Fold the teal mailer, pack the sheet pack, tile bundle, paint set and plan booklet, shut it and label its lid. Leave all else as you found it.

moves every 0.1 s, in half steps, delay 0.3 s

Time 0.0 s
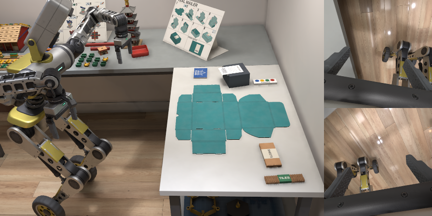C535 R391704515500600500462500408110e319652510 L431721686500600500461500408110e387677742

hold
R500496500 L500496500
R500482500e500482500 L500482500e500482500
R500464500e500464500 L500466500e500464500
R500452500e500454500 L500452500e502456499
R500446500e501452502 L500446500e504458499
R500448500e501454502 L500450500e502458499
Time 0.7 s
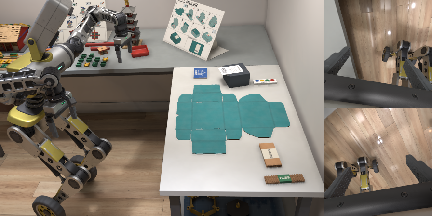C535 R391701515500600500461500408110e319651510 L431718686500600500461500408110e388676742

R500456500e500456500 L500456500e500458500
R500460500e500458500 L500458500e500456500
R500460500e500458500 L500458500e500456500
R500468500e499462498 L500468500e498456501
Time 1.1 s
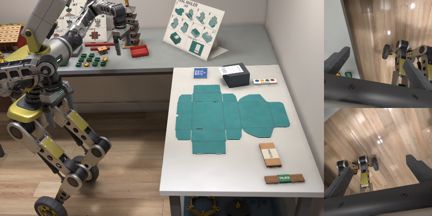C535 R391690515500600500462500408110e319641510 L431708686500600500462500408110e388667742

R500484500e499474496 L500484500e496468501
hold
hold
hold
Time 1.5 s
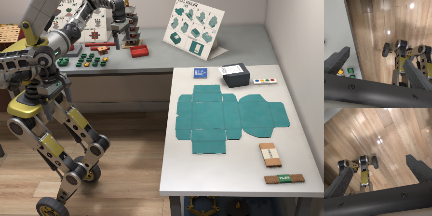C535 R391682515500600500462500408110e319632510 L431700686500600500462500408110e388657742

hold
hold
B507500494
B521500482
B535499471
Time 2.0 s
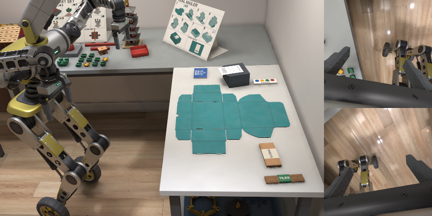C535 R391683515500600500462500408110e319631510 L431700686500600500461500408110e387656743

R503502497 L505502496 B540499467
B533499472
B518500485
R499498503 B508500500
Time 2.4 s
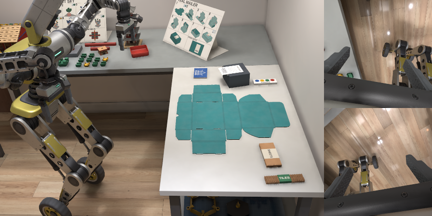C535 R393682509500600500457500410110e321631507 L441700679500600500457500410110e400656737

L497498503 B512500513
B524500522
L504502499 B538501530
B548502538
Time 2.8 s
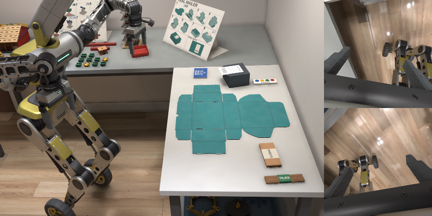C535 R396682502500600500453500412110e324631504 L453700669500600500453500412110e415656729

R503500501 L501500502 B557502544
B562502549
B566503552
B567504553
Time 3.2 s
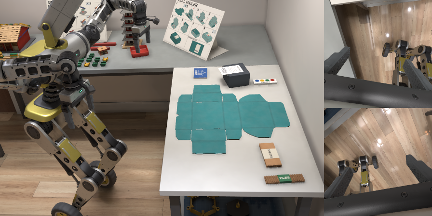C535 R419682500500600500460500408110e347631496 L461700672500600500460500408110e417656728

B566503551
B562503549
B556502545
B548502539
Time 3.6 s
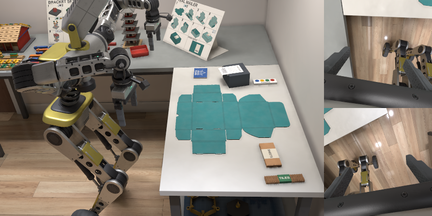C535 R461682501500600500475500403110e391630486 L477700677500600500475500403110e425656726

B538501531
B528501522
B516500513
R497498499 L499500498
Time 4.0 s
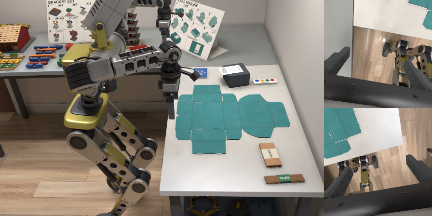C535 R499682507500600500488500401110e431630483 L491700683500600500488500401110e432656725

hold
hold
hold
R500502500
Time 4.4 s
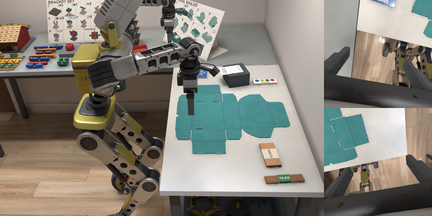C535 R511682510500600500493500400110e444630483 L495700686500600500493500400110e435656725

hold
R500500500
hold
hold
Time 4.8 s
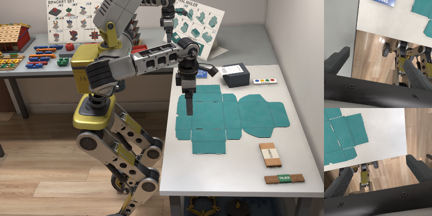C535 R510682510500600500492500400110e443631483 L494700686500600500492500400110e435656725

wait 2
L503504497498498501500
L508514493496496500500e510514503
L515524488491494499500e517532506
L521534481487494501500e526542507
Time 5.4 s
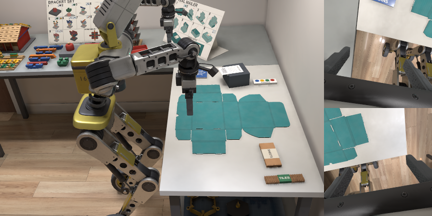C535 R510682510500600500492500400110e443631483 L494700686500600500493500400110e435656725

L525542471486492503500e539550506
L531550458486492503500e548560507
L535554446486492503500
L538556433486494503500e572566491
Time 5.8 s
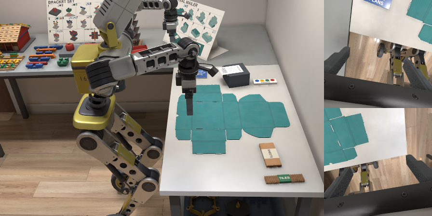C535 R510682510500600500492500400110e443631483 L498706682500600493497493400110e439662726

L538558421489496504500e581562481
L536554411493500503500e586550473
L532550406497504503500e591542464
L527544404501506502500e592532455
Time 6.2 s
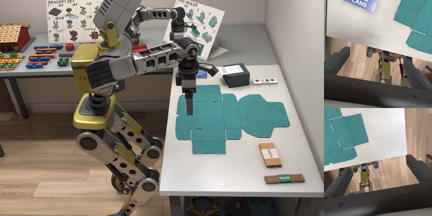C535 R510682510500600500492500400110e443630483 L506717670497598483502483402110e451675726

L519540407504506500500e588520450
L516534414507506497500e579510450
L511528425509508494500e570502449
L507524435510508494500e562496450
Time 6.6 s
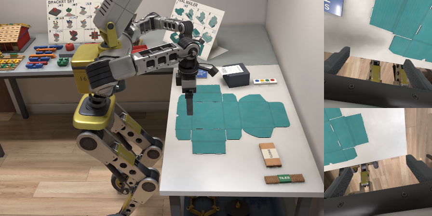C535 R510682510500600500492500400110e443631483 L512728650494598482500482402110e471685719

L506520448510506494500e550494457
L504514462509506494500e538490466
L502510473505504496500e525494475
L500504485503502497500e513494489
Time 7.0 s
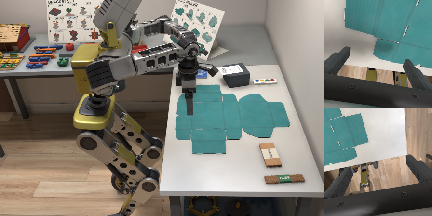C535 R510682510500600500492500400110e443630483 L514734634497599490494489401110e487686708

Le503500497
L500500500
hold
hold
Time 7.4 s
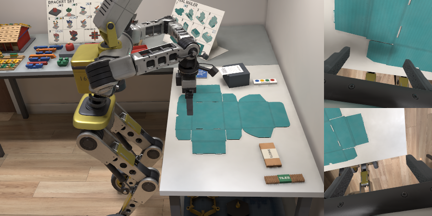C535 R510682510500600500492500400110e443630483 L515736629499600494492494401110e493684702

hold
R499500496500502500500
R496502489500504500500
R492504480501508497500
R488508470501512497500
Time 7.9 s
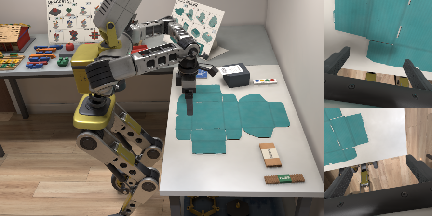C535 R510682510500600500492500400110e443630483 L515736630499600493492493401110e493685702

R485512463502516499500e473516487
R481518456504520499500e466518485
R477524453504522499500e462526480
R475532452506524498500e461536477
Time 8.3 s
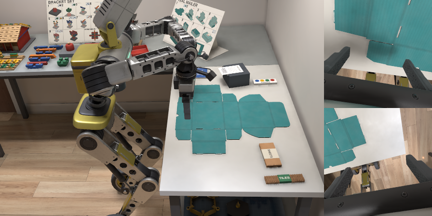C535 R508684505501600501485501401110e441633480 L515736630499600493492493401110e493685702

R474540455508524499500e460544475
R472548462509524501500e462552474
R473556470511524502500e466560475
R476566482513522501500e473570476
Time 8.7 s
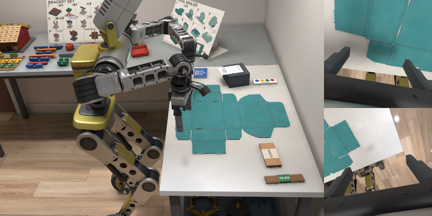C535 R503689495503600505469505405110e433639476 L515736630499600493492493401110e493685702

R483572496514518503500e483574479
R490576513514514503500e495578483
R496576529515508505500e503576486
R503574546515504505500e516580487
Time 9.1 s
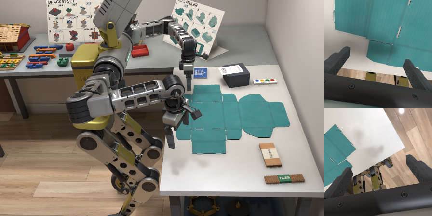C535 R498702490504599513454514412110e426652471 L515736630499600493492493401110e493685702

R511572560512500504500e530580495
R518564573510494503500e542576498
R519558583508490503500e551566504
R525546591505486502500e561556508
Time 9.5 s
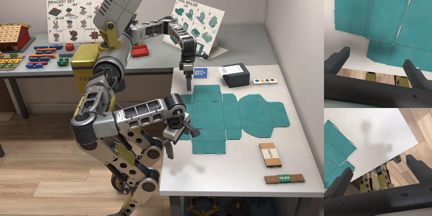C535 R498718497501597524448521417110e426668468 L515736630499600493492493401110e493685702

R524538594503482501500e570546513
R521530593499480498500e571532517
R520522589497480497500e573522521
R516516584492480497500e573510523
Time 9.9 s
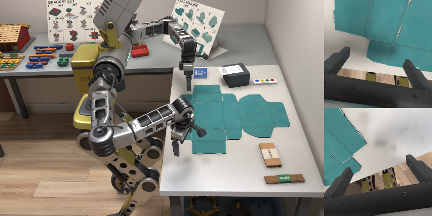C535 R503730515497596529455524414110e437683468 L515736630499600493492493401110e493685702

R513512577490478495500e570506524
R509508567489480494500e563498525
R506506558489482494500e557492525
R504504548489482494500e553484525
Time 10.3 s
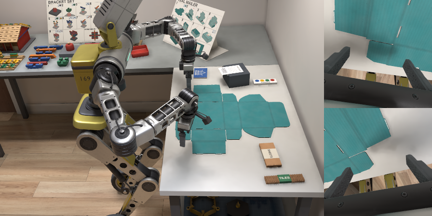C535 R506734534495597524469521407110e453688473 L515736630499600493492493401110e493685702

R505502539489484494500e546484523
R503500531489488494500e538484520
R502500523491490493500e527484515
R502502516491492495500e522488513
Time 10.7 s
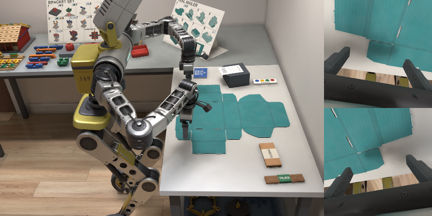C535 R508736545497599515483514402110e466687478 L515736630499600493492493401110e493685702

R500502511495494498500e517488511
Re509492505
R501498502
R500500500500500500500
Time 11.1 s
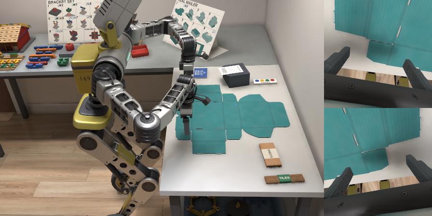C535 R508736550500600507491507401110e473684482 L515736630500600493492493401110e493685702

R500500500
hold
R500506500500500500464 L500506500500500500464
R500530500 L500530500
R500552500500500500460 L500552500498500501465e493518503
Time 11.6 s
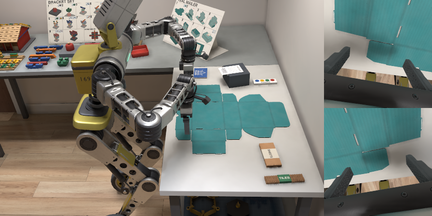C535 R508736550500600507491507401110e474683483 L515736630499600493492493401110e493685702

R500558500500500500460 L500560500e494518500
R500550500499500498462 L500550500
R500528500 L498530501
R500508500
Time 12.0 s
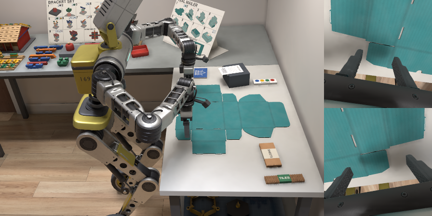C535 R508741550500600507491507401098e473685483 L515741630499600493491493401060e492687702

L500500500
hold
hold
hold
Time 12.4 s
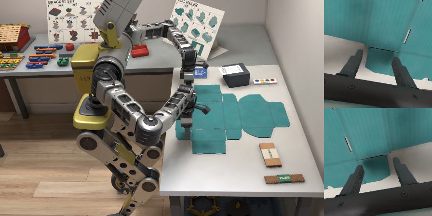C535 R508748550501600507492507401060e473688484 L515748630499600493492492401060e491690702

R500512500 L501510502
R501522502 L502522499
R500526504 L501528497
R500522506 L500522494
R500514511 L498512490
R501504514 L499504486
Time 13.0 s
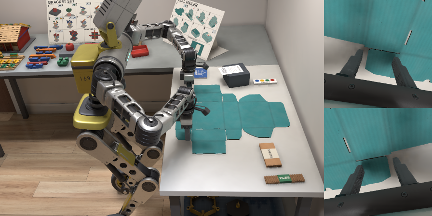C535 R508750551501600507492507401060e473689484 L515750630499600493492493401060e491691702

R502500516 L498502484
R501498514 L498498484
R502486510 L497486488
R501472513 L497474488
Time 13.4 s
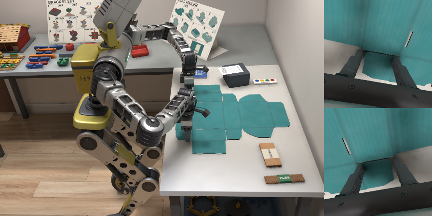C535 R508753552501600506491506401061e475690485 L515753628499600493492493401061e492692700

R500464517 L498466484
R500470517 L498470484
R499506498 L500504500
R497540482 L500540517
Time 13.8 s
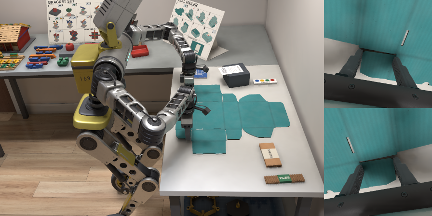C535 R508751553501600505491505401061e476689486 L515751627499600494492494400061e493692699

R499538492506500500500 L499538509494500500500
R503510512511500500500 L500510489491500499500
R503482518514500499500 L499482481486500501500
R502464516518500497500 L498464484482500503500
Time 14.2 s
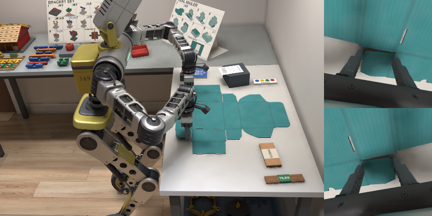C535 R508751552501600506492506401060e475690485 L515751628499600493492493401060e492692700

R501452525520500496500 L497452475479502502500
R500452534519498499500 L495452465481502501500
R502458542521498498500 L495456459479500502500e506486498
R503462540521500498500 L497462460479500502500
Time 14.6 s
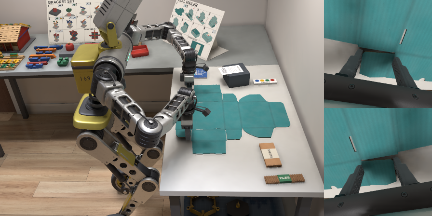C535 R509749554502599514491514401062e472690483 L515749626498599486492486401062e490692702

R505466541521500498500 L497466458479500502500
R504472543519500499495 L496472457481500501495
R504480543519500499500 L496480457481500501500
R503488542518500497494 L496488457479500502494
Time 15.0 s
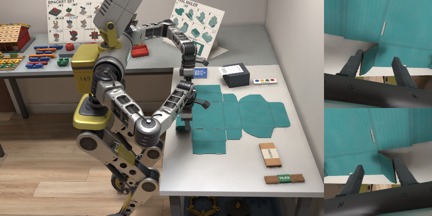C535 R509740561503596528492528404060e472688483 L514740619498596472492472404060e491689702

R505502539521500498500 L495502461479500502500
R503514535523500498495e494514500 L497514465479500502495
R501528525514500499500 L499528475486500501500
R501540514 L499540486
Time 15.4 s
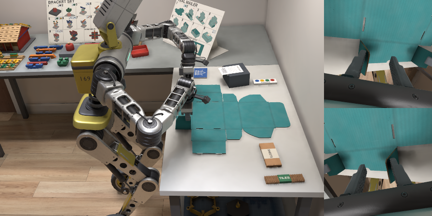C535 R510736570504591540492541409050e474690484 L513736610497591459492459409050e492691701

R501544508 L500544494
R501540502 L499540496
R500532500 L500532500
R500524500 L500524500
